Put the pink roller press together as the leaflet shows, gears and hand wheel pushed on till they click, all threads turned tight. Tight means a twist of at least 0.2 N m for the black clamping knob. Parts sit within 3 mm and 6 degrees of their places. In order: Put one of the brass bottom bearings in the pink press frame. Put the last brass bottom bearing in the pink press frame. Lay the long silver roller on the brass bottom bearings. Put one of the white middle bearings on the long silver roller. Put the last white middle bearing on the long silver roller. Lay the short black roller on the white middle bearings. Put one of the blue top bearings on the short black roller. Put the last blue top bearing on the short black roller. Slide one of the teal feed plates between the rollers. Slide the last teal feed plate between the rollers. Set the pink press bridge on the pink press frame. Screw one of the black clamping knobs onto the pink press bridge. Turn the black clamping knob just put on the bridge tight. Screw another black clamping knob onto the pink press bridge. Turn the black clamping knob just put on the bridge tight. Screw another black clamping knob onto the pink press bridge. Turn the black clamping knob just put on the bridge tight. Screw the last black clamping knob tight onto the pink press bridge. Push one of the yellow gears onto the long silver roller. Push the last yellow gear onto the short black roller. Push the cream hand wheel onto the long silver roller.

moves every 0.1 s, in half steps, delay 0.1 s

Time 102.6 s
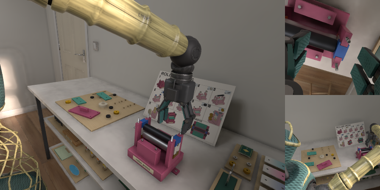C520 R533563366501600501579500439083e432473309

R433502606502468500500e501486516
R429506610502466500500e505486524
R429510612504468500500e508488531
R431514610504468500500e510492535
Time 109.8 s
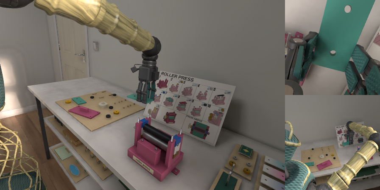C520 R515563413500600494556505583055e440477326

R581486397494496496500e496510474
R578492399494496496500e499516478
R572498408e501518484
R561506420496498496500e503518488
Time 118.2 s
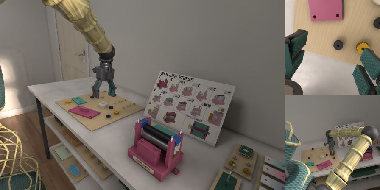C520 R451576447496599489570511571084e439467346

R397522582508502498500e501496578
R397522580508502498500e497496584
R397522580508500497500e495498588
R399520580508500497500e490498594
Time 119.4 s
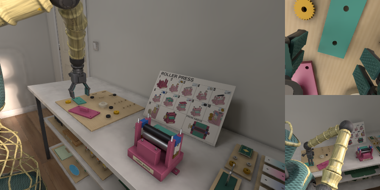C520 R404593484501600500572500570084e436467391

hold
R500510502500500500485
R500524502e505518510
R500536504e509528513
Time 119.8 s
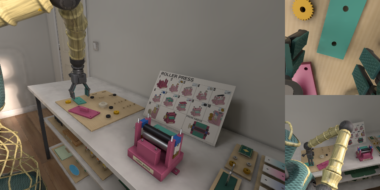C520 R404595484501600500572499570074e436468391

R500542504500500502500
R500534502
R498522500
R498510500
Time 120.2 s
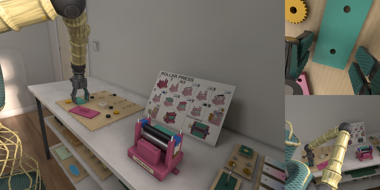C520 R404602485500600500572500570069e438474394

hold
hold
R500500500500500500472
hold
hold
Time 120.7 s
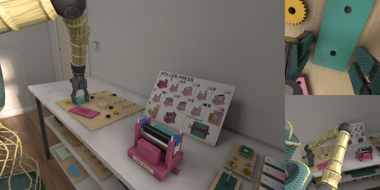C520 R404603485500600500572500570068e438474395

hold
hold
hold
R500486500
R504470496
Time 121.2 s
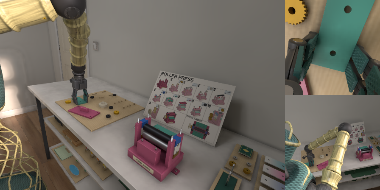C520 R404603485500600500572500570055e438474394

R513452485e498472464
R526442468500502500500e502468442
R552448443500502498500e507470412
R569460420e508478396
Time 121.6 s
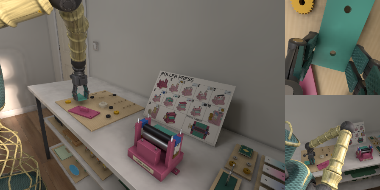C520 R407594481500600500572500569055e438468387

R580468409498502498500e505480388
R584470405e501484384
R582470405498502498500e497488382
R584470405500502496500e491490383
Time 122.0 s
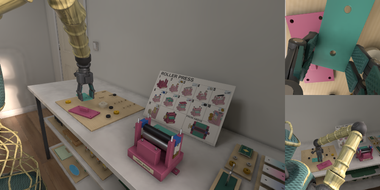C520 R424586462502600500573499568055e439464362

R584470405e485494387
R584470405498502498500e481496391
R584470405498502496500e478502396
R584468407e476504400
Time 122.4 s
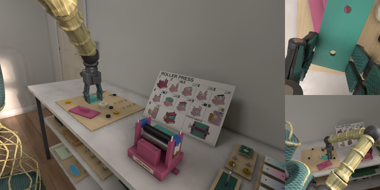C520 R442579440503600501574497567055e436463336

R584470405498502496500e474506406
R584470405e471508412
R584470405498502498500e471512418
R586468405498502496500e471512422
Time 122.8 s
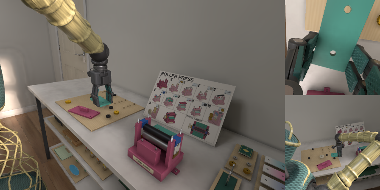C520 R461573419506600500574496567055e430465314

R586468405e470512430
R584470407498502496500e472514438
R584470407e473514444
R586470407498502496500e477514450
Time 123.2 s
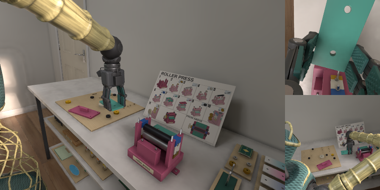C520 R482565395508600500575494565055e422469294

R586474405e481518457
R586480403498502496500e482520463
R586486403e486520469
R586492405498502496500e493520478
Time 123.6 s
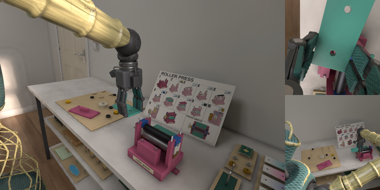C520 R498560376509600500576493565055e419472287

R577498415
R564508430500502496500
R543528455
R524548475498500498500
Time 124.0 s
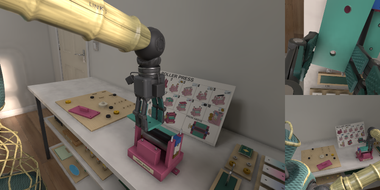C520 R515561357511599500577492564055e418477283

R510562493e512526503
R502564500
R500552502
R498534502
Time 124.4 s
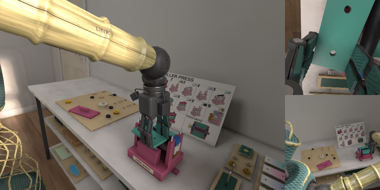C520 R518573354511599499577492564055e421482284

R498514502
R498502502
hold
hold
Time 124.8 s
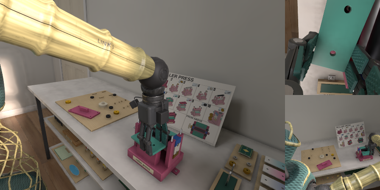C520 R518578354512599499577491564055e421483284

R502500506
R503500510
R503502508
R502506504500500498500
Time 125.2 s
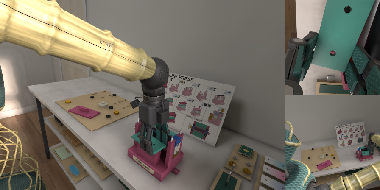C520 R519579355512599499577492564055e422483285

R500508500
R498510500
R498510502
R498508502
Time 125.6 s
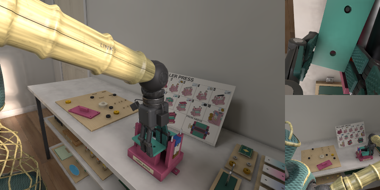C520 R519581355512599499577491564055e423483286

hold
hold
R500500500502498498500
R500500500506496494500
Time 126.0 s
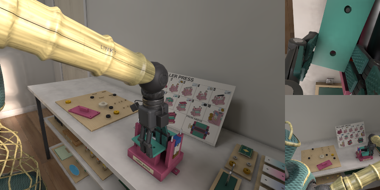C520 R519581355512599500576491564055e423484286

R500500500510496493500
R500500500513494491500
R500500502511494491500e484520471
R500498502506496492510
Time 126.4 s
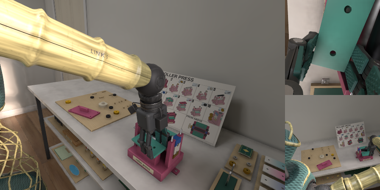C520 R519582355518598509573481565055e420486281

R500500502504498496504
R500498502
R498496500502500494500
R496494500505500488500
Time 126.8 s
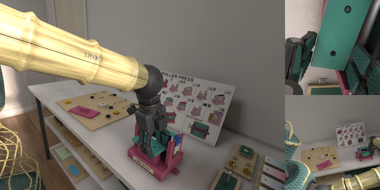C520 R519581355520597511572477566060e418488278

R494494498505500484500
R494492500505498482489
R496496500505494488500
R498498502502490496500
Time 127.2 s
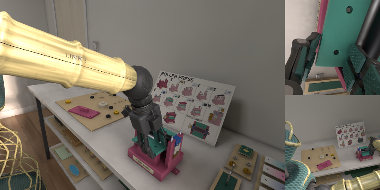C520 R518580355531594515568467566048e414489273

R502500502500490500500
R504500504498490500500
R504500504498490500500
R504498504500490500500
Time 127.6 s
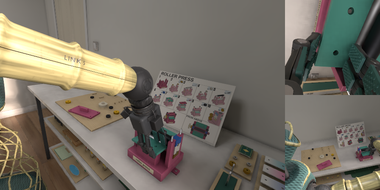C520 R519580355531594518562466571049e413490272

R502498504500492502500
R500500502
R498502500500502500500
R494502498500506498500
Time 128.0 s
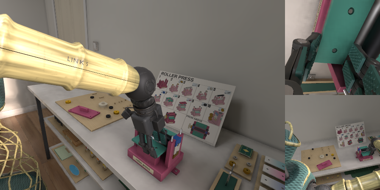C520 R519581355529594519559467574049e414490272

R494500498500506498500
hold
R500500500
hold
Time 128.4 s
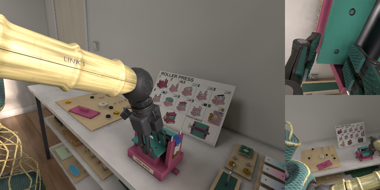C520 R519581355530594518561466572049e413490272

hold
hold
R498484502
R498466502e494494496
R498440502e490490493
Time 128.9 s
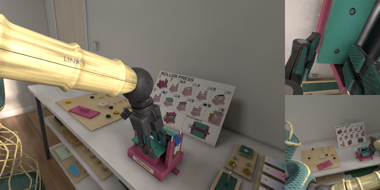C520 R519579355530593518561466572049e412489271

R494422506500500502495e486480493
R479426523498498502500e490476499
R461446544496496504500e496474506
R438474568496494506500e503472514
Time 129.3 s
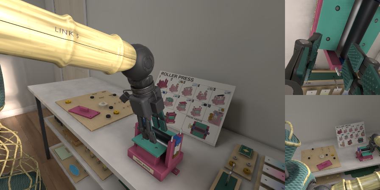C520 R515564358529594518561467572044e410485271

R421492585496492508500e511474521
R410504593493490510500e516474529
R408508596493490510500e522472537
R406514596493492510500e527470546
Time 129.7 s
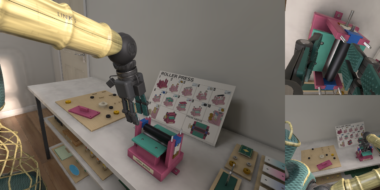C520 R500563374524596516558473577044e412480275

R406518596493492510500e531470552
R408522596493490510500e534472560
R408524598493490510500e538472568
R408522598495490510500e539472577
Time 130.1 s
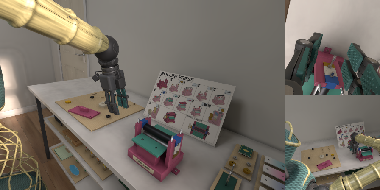C520 R477567397516598511554482582044e421472290

R408522596495490510500e539474583
R408524595494492508500e538476591
R408524595494492508500e538480599
R408522596493490510500e538484603
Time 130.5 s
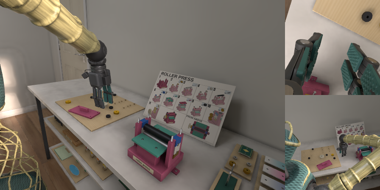C520 R460572416511599508550488586044e427467305

R410522597493490510500e535486608
R410524595496490508500e531490612
R414524589496492508500e527496610
R429532572496494508500e524506596
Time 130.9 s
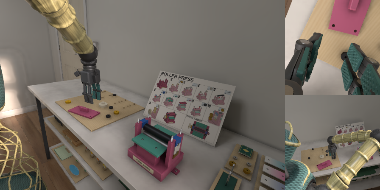C520 R440577437504600503544496590044e435463329

R451542553498494506500e519516575
R474540528e513518545
R491532509e511520517
R498516502
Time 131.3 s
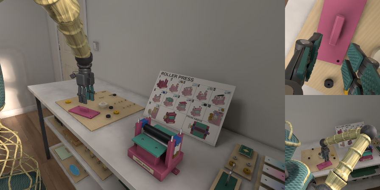C520 R428585449500600500540500592044e439465347

hold
R500500502
hold
R498502500500500500485
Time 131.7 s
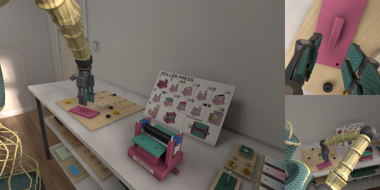C520 R428587449500600500540500592044e440467347

R492508502
R486518507
R477528511
R475536510498500500500
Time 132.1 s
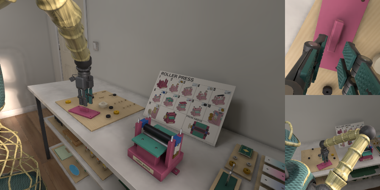C520 R425590450500600500540500592028e441468351

R482536507e510520527
R492532503
R498528500
R500522500
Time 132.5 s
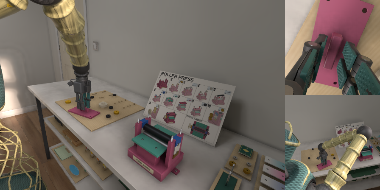C520 R422597451500600499540501592029e442471355

hold
R498502502
R498500500500500500471
R500500500
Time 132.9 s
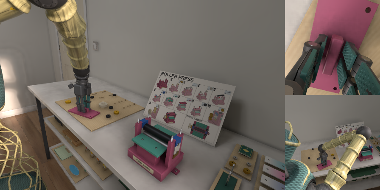C520 R422600451500600499540500592029e443473357

hold
hold
hold
hold
R500486500
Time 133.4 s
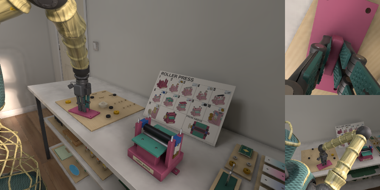C520 R422600451500600499540501592016e443473357

R504468498
R517444487500502500500e486472459
R536426472500504500500e482472433
R563428450500506500500e479476411
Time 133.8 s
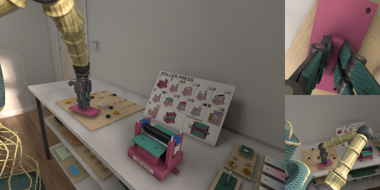C520 R424594450500600499541501591016e441469352

R584438433500508500500e478486398
R595444428500508500500e478494398
R597446424500508500500e474496404
R597446424500510498500e471494412
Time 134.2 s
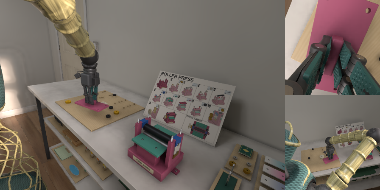C520 R441579437500600500545500589016e436466331

R597444424500510498500e473500422
R597444426498508500500e474500430
R597446424498508500500e476504440
R599448424500510498500e477504446
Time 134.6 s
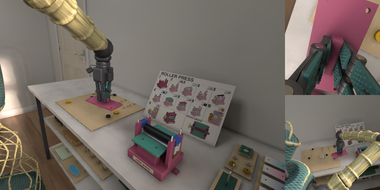C520 R462568420500600500551500586016e431466313

R601452422500510498500e481506455
R603460420498508498500e486510465
R603470420498508498500e492514473
R605482420500510498500e497516480
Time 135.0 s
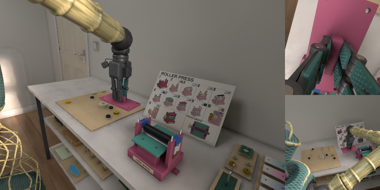C520 R487557400500600501558500582016e426469301

R605492418500510498500e503518488
R605500418498510498500e508522497
R601502422498508498500e512524503
R586504435498508498500e514522507
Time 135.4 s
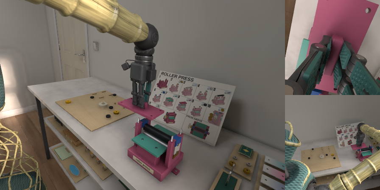C520 R508556384500600501563499578016e427473299

R565506450498506498500
R538514470498504498500
R517520489
R504514498
